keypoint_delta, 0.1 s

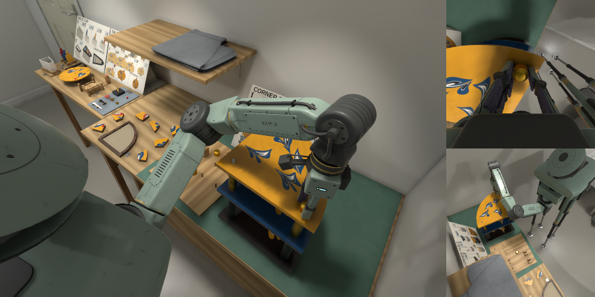R 192 485 295, 1 100 0, -32 0 -95, 28. Base. Camera 1604, 0 71 70, 100 0 0

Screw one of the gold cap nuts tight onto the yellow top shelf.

R500500501498500468500500531 B500500500
